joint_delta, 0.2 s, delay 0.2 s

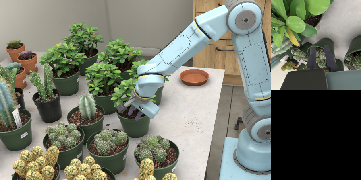R joints -17 10 0 121 -38 32 136, 505 92 179, 45 -11 -89, -87 19 -46, 20. Torso joints 390. Camera 147 969 848, 31 -80 -52, -95 -31 -8

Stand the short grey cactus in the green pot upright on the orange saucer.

R505603467383460452531500
